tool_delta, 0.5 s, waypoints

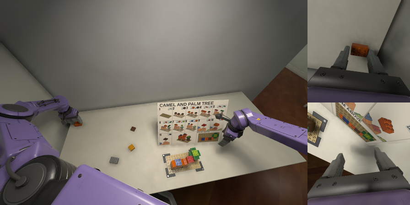R 408 656 291, 0 100 0, 58 0 82, 80. L -558 734 445, 1 100 0, -98 1 -19, 49. Base. Camera 1537, 0 76 65, 100 0 0

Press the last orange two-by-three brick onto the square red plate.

R499500500500501498500 L499502504500500500500 B500500500
